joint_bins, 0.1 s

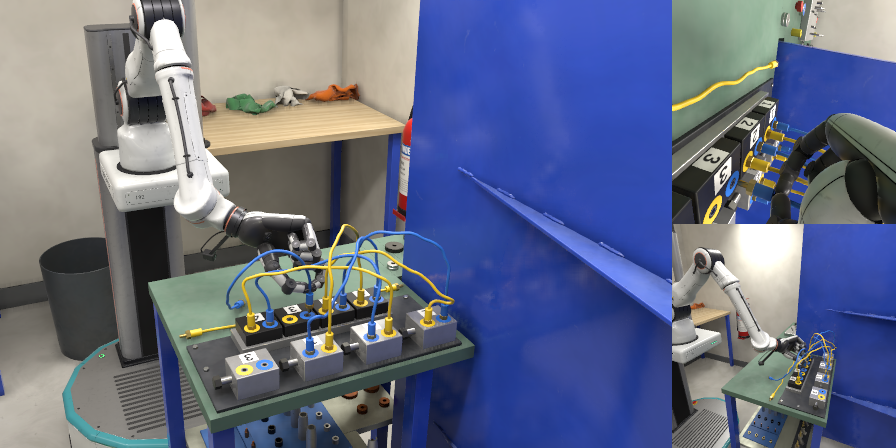R joints -1 42 108 -48 -60 -28, 762 172 119, 88 14 -46, -15 99 0, 0, tips 28 56 155, 30 75 158, 9 64 88, -14 62 78, -32 60 71. Torso joints 590. Base. Camera 1834 -303 787, -82 40 -41, 43 90 2

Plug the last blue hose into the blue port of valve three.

128 128 128 128 128 128 0 128 128 128 128 128 128 128 128 128 128 128 128 128 128 128 128 128 128 128
